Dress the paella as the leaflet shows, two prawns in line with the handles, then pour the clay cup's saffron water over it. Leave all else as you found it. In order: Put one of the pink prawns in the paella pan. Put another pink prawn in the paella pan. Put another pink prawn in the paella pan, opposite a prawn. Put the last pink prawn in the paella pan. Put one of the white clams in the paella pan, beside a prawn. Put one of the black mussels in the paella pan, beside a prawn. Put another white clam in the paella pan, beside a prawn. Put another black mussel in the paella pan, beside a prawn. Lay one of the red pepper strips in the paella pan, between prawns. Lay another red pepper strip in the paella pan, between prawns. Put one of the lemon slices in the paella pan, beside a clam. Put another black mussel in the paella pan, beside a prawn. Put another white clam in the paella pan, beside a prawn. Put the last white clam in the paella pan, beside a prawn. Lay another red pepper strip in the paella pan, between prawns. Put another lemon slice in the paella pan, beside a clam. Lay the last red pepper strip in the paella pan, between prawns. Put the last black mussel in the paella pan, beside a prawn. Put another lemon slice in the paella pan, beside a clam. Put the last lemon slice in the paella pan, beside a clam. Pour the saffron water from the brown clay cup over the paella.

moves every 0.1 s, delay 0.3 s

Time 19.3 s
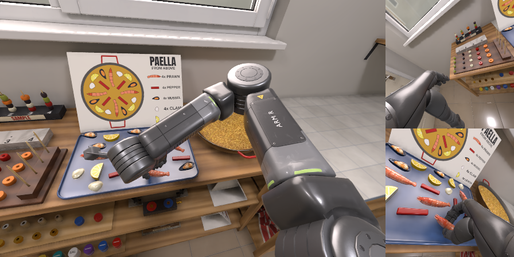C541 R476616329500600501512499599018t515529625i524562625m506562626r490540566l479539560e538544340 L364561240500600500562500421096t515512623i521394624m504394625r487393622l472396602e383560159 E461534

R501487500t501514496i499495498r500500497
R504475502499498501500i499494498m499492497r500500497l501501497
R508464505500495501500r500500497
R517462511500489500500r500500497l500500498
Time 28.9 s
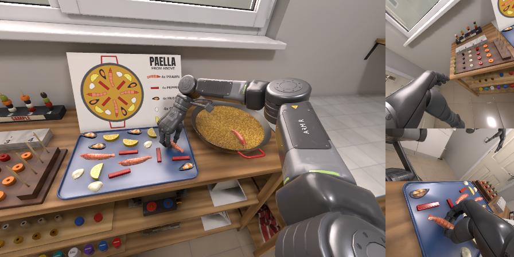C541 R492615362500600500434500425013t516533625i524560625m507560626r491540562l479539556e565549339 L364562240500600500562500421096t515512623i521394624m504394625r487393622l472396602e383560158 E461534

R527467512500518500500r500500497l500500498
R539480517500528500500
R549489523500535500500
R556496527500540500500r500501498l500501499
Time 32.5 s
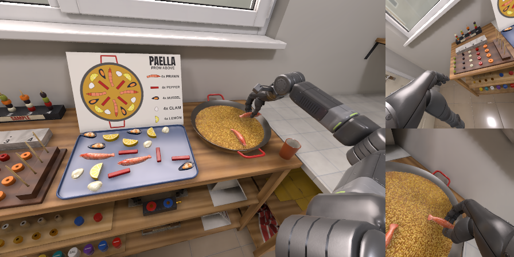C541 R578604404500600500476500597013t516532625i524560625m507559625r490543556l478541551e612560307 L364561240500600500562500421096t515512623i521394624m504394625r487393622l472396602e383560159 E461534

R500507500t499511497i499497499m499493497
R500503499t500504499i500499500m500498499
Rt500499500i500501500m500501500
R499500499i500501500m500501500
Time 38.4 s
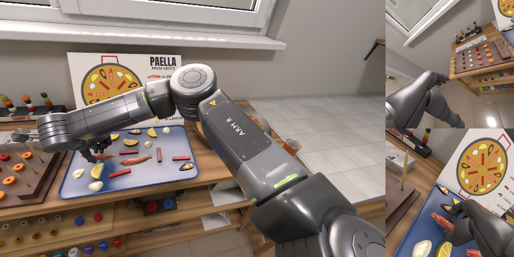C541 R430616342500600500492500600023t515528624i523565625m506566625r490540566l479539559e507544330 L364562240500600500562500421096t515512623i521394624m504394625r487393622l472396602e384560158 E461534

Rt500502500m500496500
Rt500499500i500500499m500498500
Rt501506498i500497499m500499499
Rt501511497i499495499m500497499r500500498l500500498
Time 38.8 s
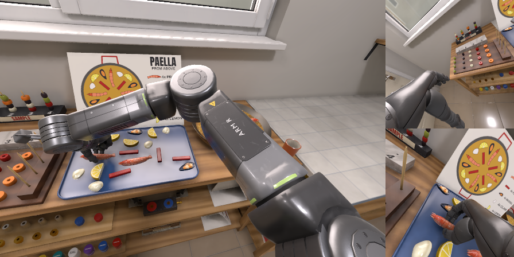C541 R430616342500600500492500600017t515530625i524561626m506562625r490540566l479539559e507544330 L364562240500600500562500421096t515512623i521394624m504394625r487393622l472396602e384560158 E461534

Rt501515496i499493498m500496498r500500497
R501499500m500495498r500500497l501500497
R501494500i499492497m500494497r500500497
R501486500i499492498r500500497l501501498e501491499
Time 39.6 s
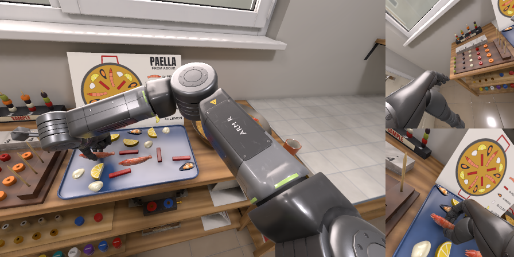C541 R430612342500600500492500600014t515532624i524560626m507561625r490540561l479540555e508541330 L364561240500600500562500421096t515512623i521394624m504394625r487393622l472396602e384560158 E461534

R546479522500498500500t502513496r500501498l500501498 Le500502500
R558489528500498500500
R566497532500498500500
R569499534500498500500r500501499l500501499e571501512
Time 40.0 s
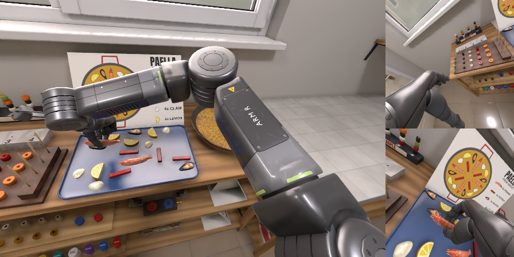C541 R440600348500600500491500600014t515532624i524560626m506561625r490541558l479540553e520534334 L364562240500600500562500421096t515512623i521394624m504394625r487393622l472396602e384560159 E461534

R569499533500498500500e571502504
R569499532500498500500e572506500
R569499533500498500500r499501499e571512495
R569500533499498499500e568515490
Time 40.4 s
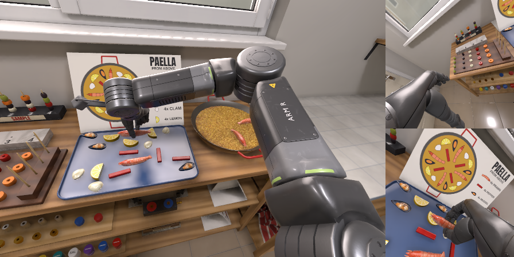C541 R466599359500600500489500599014t515532624i524560626m506561625r490541557l478541552e547534338 L364562240500600500562500421096t515512623i521394624m504394625r487393622l472396602e383561158 E461534

R570500534500498499500e568515484
R569499533500498500500e562517480
R569499533500498500500e558520477
R568500533500498500500e551522475
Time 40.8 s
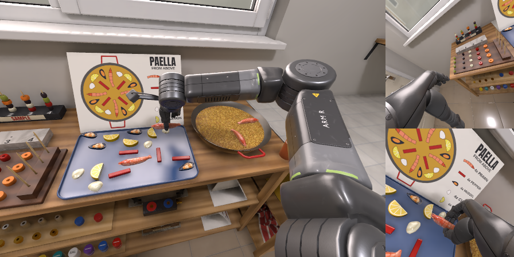C541 R492599372500600500486500599014t515532624i524560626m506561625r490542556l478542551e574539335 L364561240500600500562500421096t515512623i521394624m504394625r487393622l472396602e383561159 E461534

R564503531e543521476
R555509526500499500500e533518479
R543510520500499500500
R529507513
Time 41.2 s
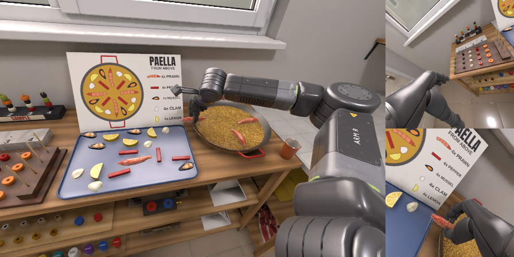C541 R518600385500600500483500599014t515532624i524560626m506561625r490542556l478542551e594547325 L364561240500600500562500421096t515512623i521394624m504394625r487393622l472396602e383561159 E461534

R516503507
R506500503
hold
hold
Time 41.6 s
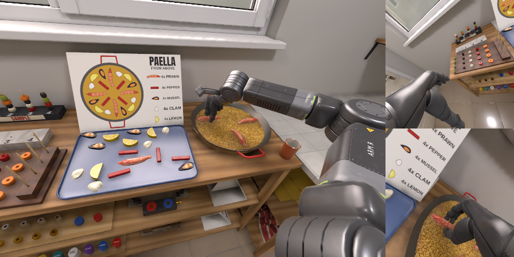C541 R531603391499600500482500598014t515532624i524560626m506561625r490542556l478542551e600551321 L364561240500600500562500421096t515512623i521394624m504394625r487393622l472396602e383561159 E461534

R500499499
hold
hold
R500499499500499500500
R499499498
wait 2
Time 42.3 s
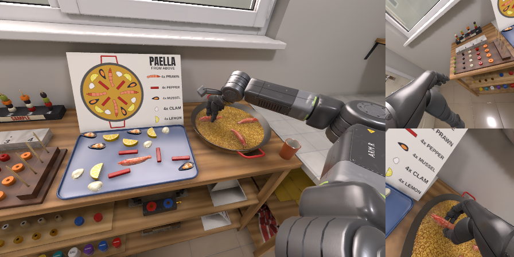C541 R531603391500600500482500598014t515532624i524560626m506561625r490542556l478542551e600551321 L364561240500600500562500421096t515512623i521394624m504394625r487393622l472396602e383561159 E461534

hold
R500505500501502500500
R501511500501503500500
R501516500500503499500
R501515500
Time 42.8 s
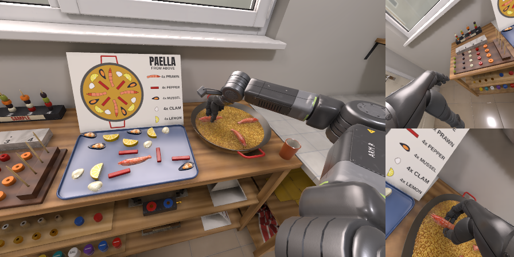C541 R531603391500600500481500598014t515532624i524560626m506561625r490542556l478542551e600551321 L364561240500600500562500421096t515512623i521394624m504394625r487393622l472396602e383561159 E461534

R500512499500501500500
R500507499t502509498i498494498m500496499r500501500
R500503499t501503499i499498499m500499499
Rt500499500i500501500m500501500r500499500
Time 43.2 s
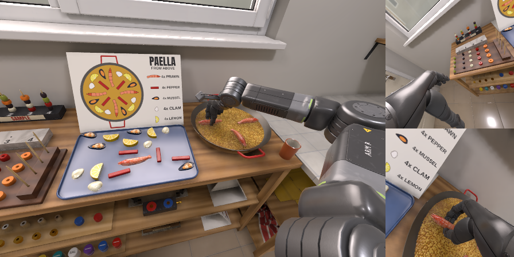C541 R531609391501600500485500599014t515532624i524560626m506561625r490542556l478542551e599552321 L364561240500600500562500421096t515512623i521394624m504394625r487393622l472396602e383561159 E461534

R500500499t500499500i501501500r500499500
Rt500499500i501502500m500502500
Rt500498500i500502500m500503500
Rt500496500i500504500m500504500
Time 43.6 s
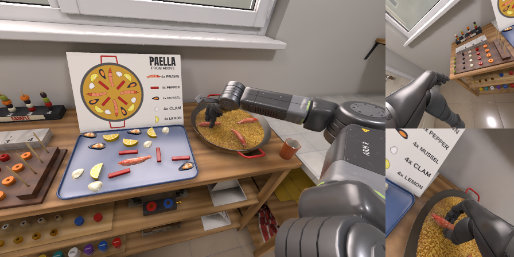C541 R531611391500600500485500599017t515530624i524561626m506562625r490542556l478542551e599552321 L364561240500600500562500421096t515512623i521394624m504394625r487393622l472396602e383561159 E461534

Rt500497500i500504500r500500501l500500501
Ri500504500m500501500r500500503
Rr500499503l501497503
Ri499500500r500499507l501499503
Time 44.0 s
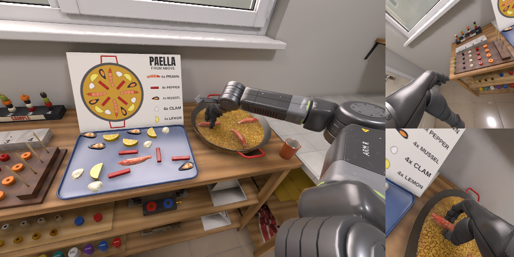C541 R531611391500600500485500599023t515527624i524565626m506566625r490542556l478542551e599552321 L364561240500600500562500421096t515512623i521394624m504394625r487393622l472396602e383561159 E461534

Rl501498504
Rl501498503e500505499
Rr500500502l501499503
Rr500500502e501510499 Le500502502
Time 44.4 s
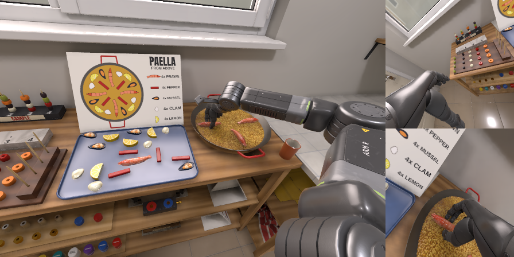C541 R531611391500600500485500599026t515527624i524567626m506567625r490540562l478540555e599552321 L364561240500600500562500421096t515512623i521394624m504394625r487393622l472396602e383561159 E461534

hold
Rl500500501e501508498
R501500500 Le501497497
Re500508499
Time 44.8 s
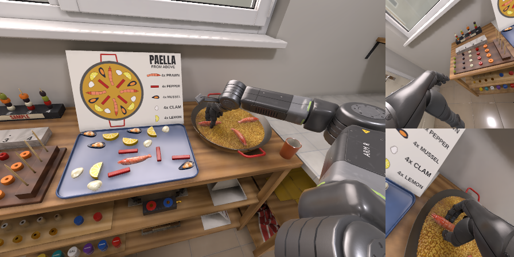C541 R531610391500600500485500599025t515527624i523567626m506567625r490540566l479539558e600554321 L364561240500600500562500421096t515512623i521394624m504394625r487393622l472396602e383561159 E461534

Rl500501501
Re500509499
hold
hold
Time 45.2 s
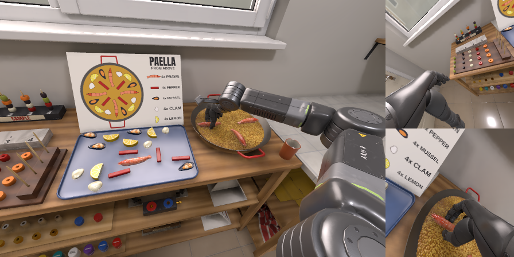C541 R531611391500600500485500599025t515527624i523567626m506567625r490540566l479538559e600557321 L364561240500600500562500421096t515512623i521394624m504394625r487393622l472396602e383561159 E461534

hold
hold
R500498499
R500491499
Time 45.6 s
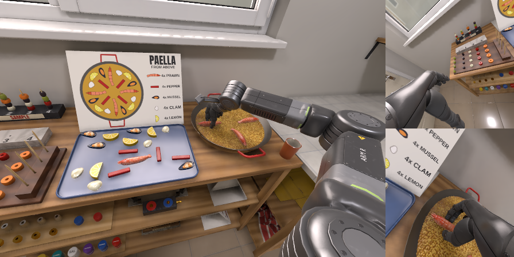C541 R531610391500600500485500599025t515527624i523567626m506567625r490540566l479539560e600558321 L364561239500600500562500421096t515512623i521394624m504394625r487393622l472396602e383560159 E461534

R499483499
R497473497
R492469493500499500500t500498500i500503500m500503501
R481475484500498500500t500496500i500504500m500504501
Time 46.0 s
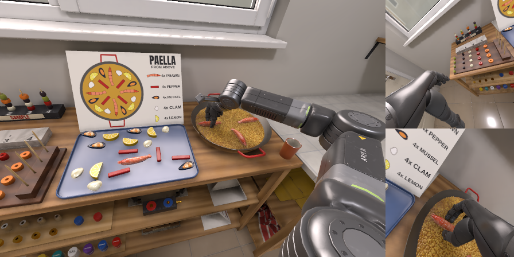C541 R531609390500600500485500599025t515527624i523567626m506567625r490540566l479539560e600558321 L364561239500600500562500421096t515512623i521394624m504394625r487393622l472396602e383560159 E461534

R469484476500497500500
R456494466500496500500
R447497459500496500500
R442500453499495500500e467500522
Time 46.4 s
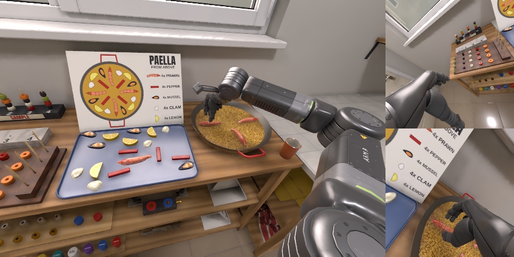C541 R524599385500600500483500599032t514523624i523570626m506570626r490540566l479539560e598557323 L364561239500600500562500421096t515512623i521394624m504394625r487393622l472396602e383560159 E461534

R440499452499495500500e460499524
R439500452500495500500e453499525
R439502452500495500500e447502524
R440511452500494500500e442506521
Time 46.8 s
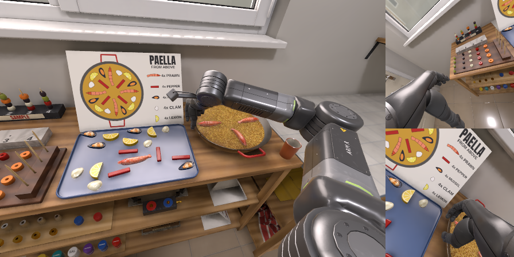C541 R503598369500600500477500597033t514523624i523571626m506570626r490540566l479539560e587557330 L364561239500600500562500421096t515512623i521394624m504394625r487393622l472396602e383560159 E461534

R441518452499494500500e439509517
R448522458499495500500e443511512
R456518464500496500500e449510508
R470510475e463507504
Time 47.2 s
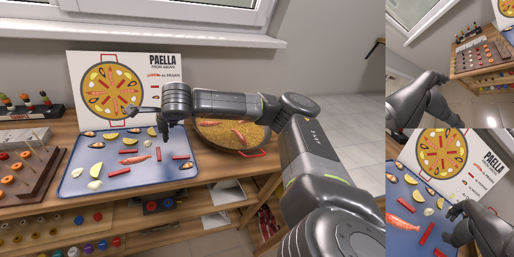C541 R480602351500600500470500595033t514523624i523571626m506570626r490540566l479539560e566559339 L364561239500600500562500421096t515512623i521394624m504394625r487393622l472396602e383560159 E461534

R481504484e477503502
R492500493500499501500
hold
hold
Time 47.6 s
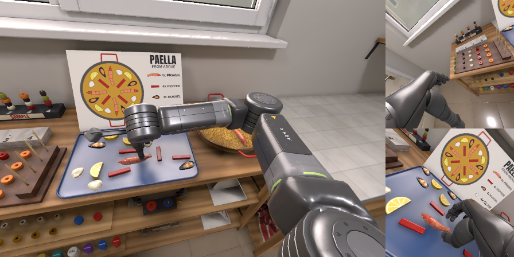C541 R466607340501600500467500594033t514523624i523571626m506570626r490540566l479539560e551561341 L364561239500600500562500421096t515512623i521394624m504394625r487393622l472396602e383560159 E461534

hold
hold
hold
hold
R502499500
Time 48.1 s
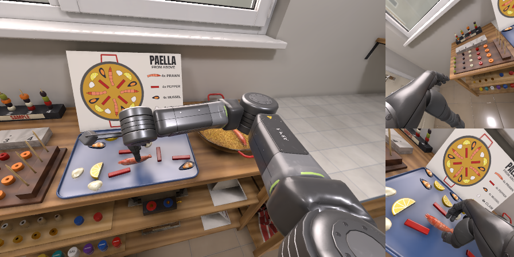C541 R465607340500600500466500594033t514523624i523571626m506570626r490540566l479539560e550561341 L364561239500600500562500421096t515512623i521394624m504394625r487393622l472396602e383560159 E461534

R502499501
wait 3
R502505500500501500500
R502511500
R501517500
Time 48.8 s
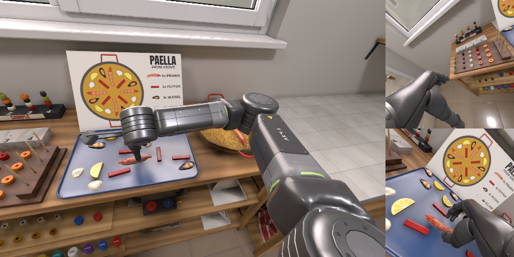C541 R465607340500600500466500594033t514523624i523571626m506570626r490540566l479539560e550561341 L364561239500600500562500421096t515512623i521394624m504394625r487393622l472396602e383560159 E461534

R501517500t501504500i500496500m500496500
R501514500t501506500i500494500m500494500
R501508499t500506500i500494500m500494500
R501503499t500505500i500493500m500494500
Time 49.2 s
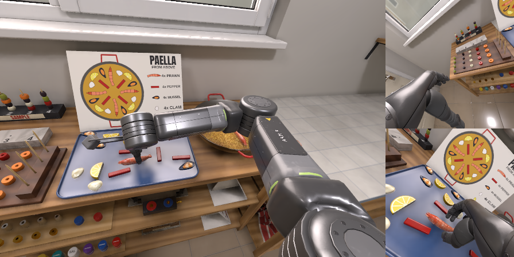C541 R465613340500600500467500594032t515523624i523570626m506570626r490540566l479539560e550564341 L364561239500600500562500421096t515512623i521394624m504394625r487393622l472396602e383560159 E461534

Rt500504500i500493500m500494500
Rt500504500i500493500m500494500
R501499500499500500500t500500499i500498499m500494499
Rt500504499i500497499m500498499
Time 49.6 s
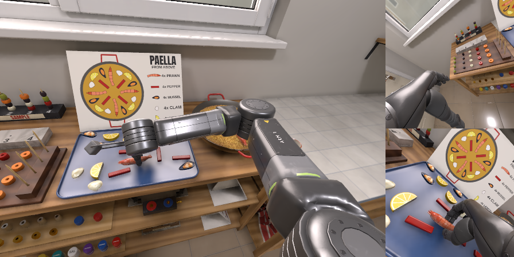C541 R465615340500600500467500594017t515530625i524561626m506561626r490540566l479539560e550566341 L364561239500600500562500421096t515512623i521394624m504394625r487393622l472396602e383560159 E461534

Rt501510497i499495498m500497498r500500498l500500498
Rt501516496i499494498m500496497r500500497l501500497
Ri499493498m500495497r500500497
Rm500494497r500500497l501501497
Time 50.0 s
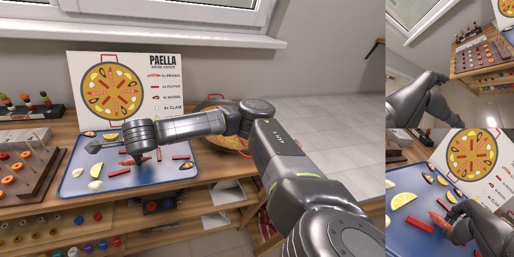C541 R465615340500600499467501594014t515530624i524559626m506559626r490540566l479539559e550566341 L364561239500600500562500421096t515512623i521394624m504394625r487393622l472396602e383560159 E461534

R502495500r500500497
R502487500501500500500r500500497l500500498
R503475502501501501500t502513496r500500497l500500498
R507464505501504501500
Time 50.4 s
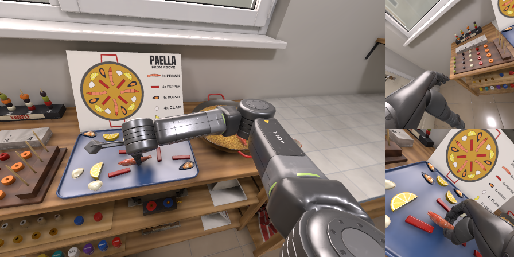C541 R465615340500600499467501594013t515532624i524559626m507559625r490540562l479540556e550565341 L364561239500600500562500421096t515512623i521394624m504394625r487393622l472396602e383560159 E461534

R516462513500509500500r500501497l500501498e509480501
R526468523500515500500e516482500
R538479534500521500500e525488498
R548490544500527500500i498492497r500501499l500501498e530495496
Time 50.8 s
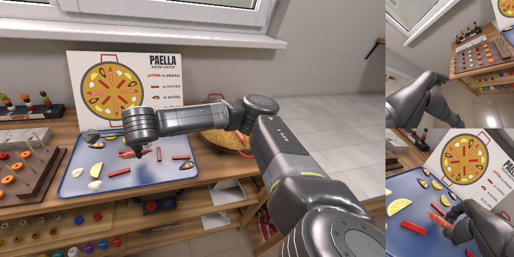C541 R468604342500600501471499596013t515532624i524559626m507559625r490541558l479540553e552561341 L364561239500600500562500421096t515512623i521394624m504394625r487393622l472396602e383560159 E461534

R554496550500531500500e532498495
R558499553500534500500e530500494
R558499553500534500500r499501499e527500494
R558499553500534500500e522500494
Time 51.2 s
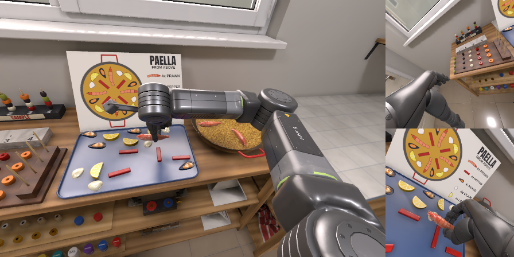C541 R484598357500600500504500600013t515532624i524559626m507559625r490542557l478542551e562557340 L364561239500600500562500421096t515512623i521394624m504394625r487393622l472396602e383560159 E461534

R557499552500533500500e517499495
R557499552500534500500e510499497
R558499552500534499500e506499498
R558499553501534499500e500499500
